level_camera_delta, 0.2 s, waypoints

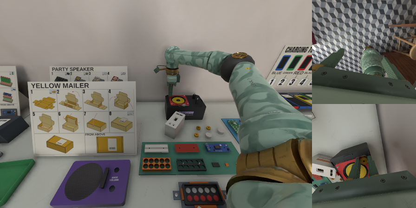R 85 329 600, 0 100 0, 7 0 100, 21. L -425 306 -338, 0 100 1, 20 -1 98, 110. Base. Head -44 34. Camera 1263, 0 56 83, 100 0 0

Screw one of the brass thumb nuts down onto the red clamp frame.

R500500499500559500493 B500500500
